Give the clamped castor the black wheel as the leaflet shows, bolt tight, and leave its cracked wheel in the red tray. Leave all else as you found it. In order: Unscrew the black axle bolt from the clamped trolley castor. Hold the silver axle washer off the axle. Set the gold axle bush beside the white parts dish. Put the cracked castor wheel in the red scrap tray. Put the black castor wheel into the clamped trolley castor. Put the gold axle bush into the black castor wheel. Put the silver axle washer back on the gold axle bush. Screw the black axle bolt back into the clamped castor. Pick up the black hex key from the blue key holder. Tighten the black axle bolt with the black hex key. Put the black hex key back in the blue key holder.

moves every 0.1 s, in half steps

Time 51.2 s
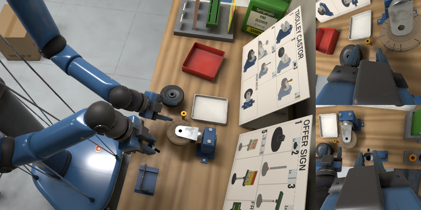C560 R493694322550587498496500400029e391674311 L510723369578561512471553420052e404675412

R500500500 L456496484558534458500
L462496480556536458500
L465494473554538458500
L476496462552540456500
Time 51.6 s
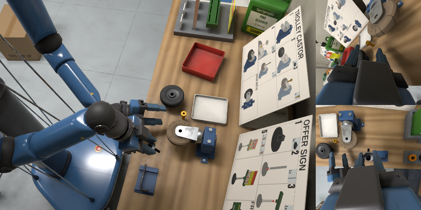C560 R493694322550587498496500400029e391674311 L502722364596529507477588458052e399675417

L487498451550540459500
L496500444546540463500
L502500445543536465500
L502502458532526475500
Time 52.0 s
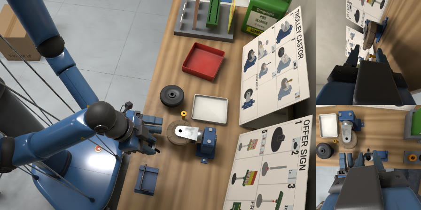C560 R493694322550587498496500400029e391674311 L501723353599503485496600494052e402675414

L501500472519518486500
L501498488509510493500
L500498496
hold
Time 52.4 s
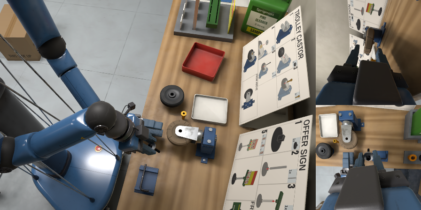C560 R493694322550587498496500400029e391674311 L501723350598500479500600501052e403675412

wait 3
L500498502
hold
L500498502
hold
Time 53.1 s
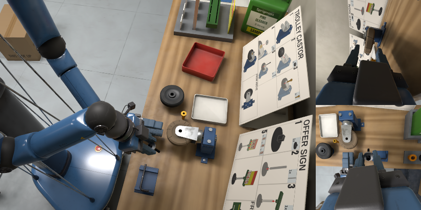C560 R493694322550587498496500400029e391674311 L501723350598500479500600500052e403675412

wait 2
L504500500
L510500497
L520500496
L525500493
